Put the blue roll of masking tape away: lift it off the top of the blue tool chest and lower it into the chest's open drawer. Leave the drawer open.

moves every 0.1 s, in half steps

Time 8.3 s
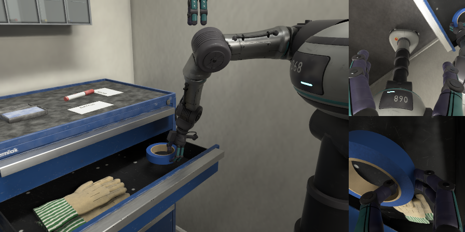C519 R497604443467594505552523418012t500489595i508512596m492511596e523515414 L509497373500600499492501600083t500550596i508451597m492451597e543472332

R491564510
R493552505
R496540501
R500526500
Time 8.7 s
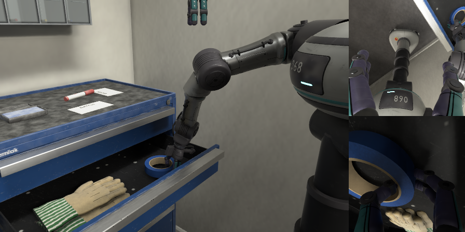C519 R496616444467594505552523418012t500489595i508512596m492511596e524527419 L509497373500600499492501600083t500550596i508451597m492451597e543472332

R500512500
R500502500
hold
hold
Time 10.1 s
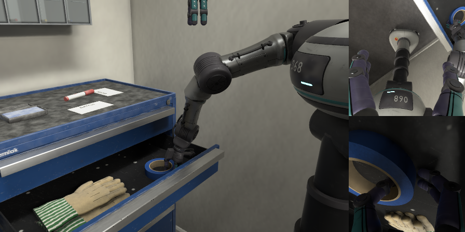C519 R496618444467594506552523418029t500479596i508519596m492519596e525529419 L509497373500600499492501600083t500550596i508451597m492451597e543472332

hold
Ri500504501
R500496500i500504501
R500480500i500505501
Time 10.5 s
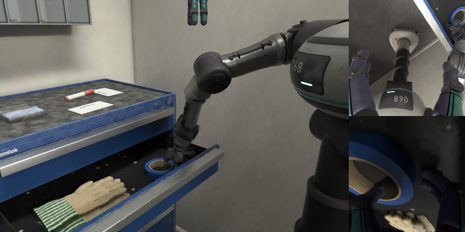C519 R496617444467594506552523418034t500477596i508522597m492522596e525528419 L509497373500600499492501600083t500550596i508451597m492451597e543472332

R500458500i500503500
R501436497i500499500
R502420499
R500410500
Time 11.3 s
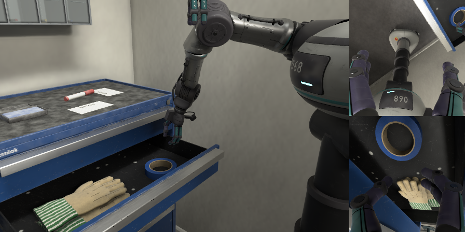C519 R496583444467594506551523418034t500477596i508522597m492522596e523498414 L509497373500600499492501600083t500550596i508451597m492451597e543472332

R500436500
R500462500
hold
hold
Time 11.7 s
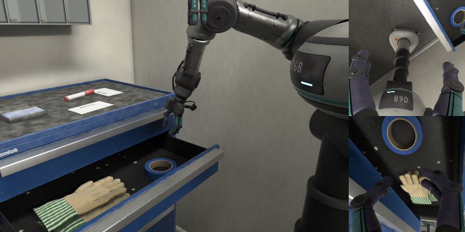C519 R496577444467594506551523417034t500477596i508522597m492522596e526490414 L509497373500600499492501600083t500550596i508451597m492451597e543472332

hold
hold
hold
hold
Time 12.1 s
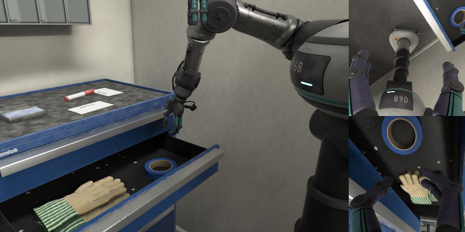C519 R496577444467594506551523417034t500477596i508522597m492522596e526490414 L509497373500600499492501600083t500550596i508451597m492451597e543472332

hold
hold
hold
hold
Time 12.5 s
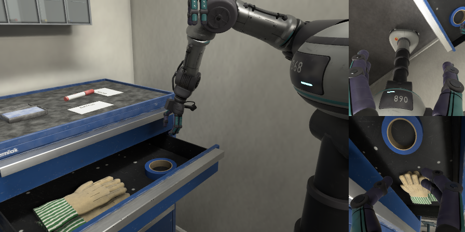C519 R496577444467594506551523417034t500477596i508522597m492522596e526490414 L509497373500600499492501600083t500550596i508451597m492451597e543472332

done
